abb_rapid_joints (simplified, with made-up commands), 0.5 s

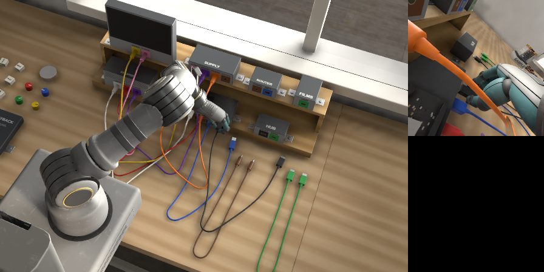R joints 40 60 42 97 -92 74 148, 492 -177 832, 9 -11 -99, -15 -98 9, 9, tips 11 30 104, 21 52 106, 5 50 104. Torso joints 581. Base. Camera -397 -458 2160, 53 19 -83, 39 -92 4
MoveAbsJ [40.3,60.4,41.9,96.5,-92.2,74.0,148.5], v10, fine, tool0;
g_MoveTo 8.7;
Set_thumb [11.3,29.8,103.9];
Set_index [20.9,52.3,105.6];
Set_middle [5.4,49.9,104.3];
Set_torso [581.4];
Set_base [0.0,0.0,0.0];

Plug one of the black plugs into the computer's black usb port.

MoveAbsJ [39.3,61.2,41.9,94.6,-91.9,74.3,147.8], v20, fine, tool0;
g_MoveTo 0.0;
Set_thumb [15.5,50.9,95.0];
Set_index [18.5,40.3,101.4];
Set_middle [4.4,42.2,100.7];
Set_base [-0.1,0.0,0.0];
